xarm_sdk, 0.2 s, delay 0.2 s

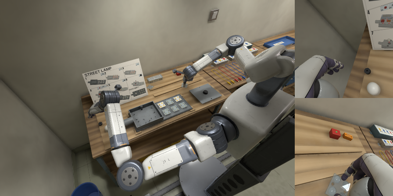R 532 -161 83, 3 1 -100, 57 -82 1, 19, tips 15 24 124, 15 69 125, 6 45 63, -11 43 56, -22 42 51. L 543 512 202, 0 0 -100, -83 -55 0, 96, tips 15 12 123, 21 -106 124, 4 -106 125, -13 -107 122, -28 -104 102. Base. Camera -17 581 854, 57 -39 -72, -59 -80 -4
right.set_servo_cartesian([531.7, -161.1, 82.7, 179.4, -1.4, 35.0])
right.set_gripper_position(165)
right.move_thumb(15.4, 23.7, 124.0)
right.move_index(14.9, 69.2, 125.1)
right.move_middle(6.5, 45.5, 63.1)
right.move_ring(-10.5, 43.0, 56.4)
right.move_little(-22.2, 41.8, 51.5)
left.set_servo_cartesian([542.7, 512.2, 201.6, -179.8, -0.1, -56.5])
left.set_gripper_position(850)
left.move_thumb(15.0, 12.0, 123.1)
left.move_index(21.1, -105.6, 124.2)
left.move_middle(4.0, -106.2, 125.3)
left.move_ring(-12.6, -106.9, 121.5)
left.move_little(-28.2, -104.4, 102.2)
base.move(0.0, 0.0, 0.0)

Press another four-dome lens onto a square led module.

right.set_servo_cartesian([499.9, -89.1, 84.7, 179.5, -2.2, 62.4])
right.set_gripper_position(28)
right.move_thumb(16.4, 39.6, 120.0)
right.move_index(16.9, 54.1, 121.2)
right.move_middle(6.5, 45.5, 63.0)
right.move_ring(-10.7, 43.2, 56.0)
right.move_little(-21.8, 41.8, 51.5)
left.set_servo_cartesian([542.5, 512.4, 201.5, -179.8, -0.1, -56.5])
base.move(0.0, 0.1, 0.0)
